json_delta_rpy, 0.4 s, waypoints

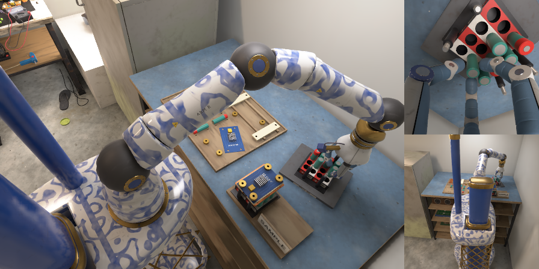R 584 -264 934, 2 2 -100, 92 40 2, 24, tips 0 -19 147, 18 10 147, -17 10 146. Base. Camera 16 -317 1597, 38 48 -79, 79 -61 2

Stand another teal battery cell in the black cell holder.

{"arm": {"position": {"x": -5.7, "y": 30.6, "z": 36.1}, "rotation": {"roll": -0.1, "pitch": 0.2, "yaw": 3.6}, "grip": 0.21, "thumb": {"thumb_x": 0.0, "thumb_y": -3.0, "thumb_z": 0.0}, "index": {"index_x": 1.4, "index_y": 0.9, "index_z": 0.0}, "middle": {"middle_x": -2.9, "middle_y": 2.0, "middle_z": 0.1}}, "base": {"forward": 0.0, "left": -0.2, "turn_left": 0.0}}
